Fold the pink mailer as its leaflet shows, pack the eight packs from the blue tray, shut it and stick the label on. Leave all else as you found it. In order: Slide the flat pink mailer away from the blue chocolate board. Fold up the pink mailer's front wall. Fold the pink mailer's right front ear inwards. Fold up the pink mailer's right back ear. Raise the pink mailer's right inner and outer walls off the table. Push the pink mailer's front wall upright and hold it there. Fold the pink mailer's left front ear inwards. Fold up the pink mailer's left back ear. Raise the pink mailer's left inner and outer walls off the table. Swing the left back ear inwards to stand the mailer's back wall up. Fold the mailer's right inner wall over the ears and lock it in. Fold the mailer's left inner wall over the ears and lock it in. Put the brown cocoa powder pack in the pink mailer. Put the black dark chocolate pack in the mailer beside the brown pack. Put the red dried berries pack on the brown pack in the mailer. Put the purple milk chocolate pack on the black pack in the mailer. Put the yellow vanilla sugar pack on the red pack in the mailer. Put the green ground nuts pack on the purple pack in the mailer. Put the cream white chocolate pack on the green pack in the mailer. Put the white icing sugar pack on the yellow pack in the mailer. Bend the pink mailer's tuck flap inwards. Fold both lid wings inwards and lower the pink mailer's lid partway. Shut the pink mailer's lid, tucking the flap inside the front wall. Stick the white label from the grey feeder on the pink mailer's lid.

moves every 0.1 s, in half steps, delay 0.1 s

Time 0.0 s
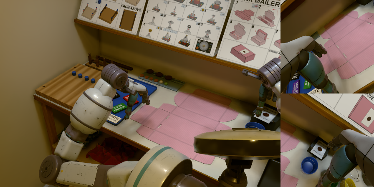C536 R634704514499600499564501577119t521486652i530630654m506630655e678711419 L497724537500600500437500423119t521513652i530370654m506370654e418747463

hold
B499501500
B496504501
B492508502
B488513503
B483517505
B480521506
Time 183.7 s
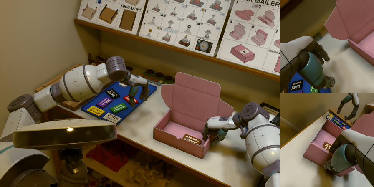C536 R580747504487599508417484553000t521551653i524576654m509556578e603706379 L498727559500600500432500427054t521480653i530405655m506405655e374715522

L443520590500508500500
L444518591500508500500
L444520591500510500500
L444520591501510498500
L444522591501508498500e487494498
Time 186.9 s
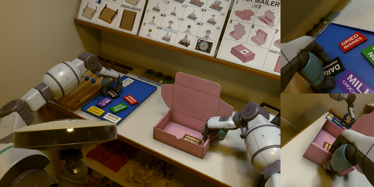C536 R580747504487599508417484553000t521551653i524576654m509556578e603706379 L463752613501600500418501443048t521477654i530408655m506409655e366719518

Lt500495500i500507500m500502500
Lt500500499i500504500m500500499
Lt500495499i500503499m500502499
Lt501491498i500505498m500503499
Lt501488498i500507498m500504499
L501504503
L501492503t501490499
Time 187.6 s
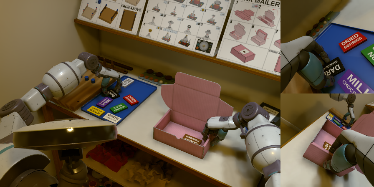C536 R580747504487599508417484553000t521551653i524576654m509556578e603706379 L463752613501600500418501443044t521476653i530412655m505412654e366719518

L502474501
L502446501
L502432501
L500452500
hold
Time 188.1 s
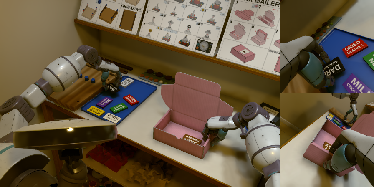C536 R580747504487599508416484553000t521551653i524576654m509556578e603706379 L463742614501600500418501443044t521476653i530412654m505412654e367715520

hold
hold
L525492465500496500500
L548484428500492500500
L557480410500492500500e480498494
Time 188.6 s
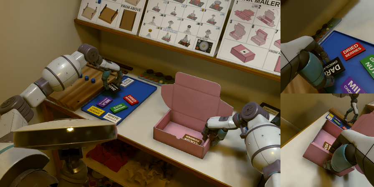C536 R580747504487599508416484553000t521551653i524576654m509556578e603706379 L466739608501600500419501441044t521476653i530412654m505412654e366715520

L556480412500492500500
L554480413500490500500
L554482413497490501500
L555480414497490501500
Rt501507498 L557480415498490499500e517496506
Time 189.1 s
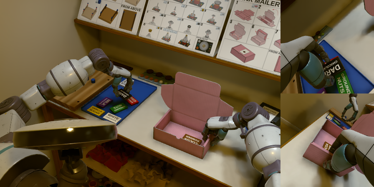C536 R580747504486599508416484553000t521551653i524576654m509556578e603706379 L479734587500600500424501435044t521476653i530412654m505412654e363715519

L555482416500492500500e519492507
L555482414499492502500
L557482415497490501500
L560484418498490499500
L566486424500490500500
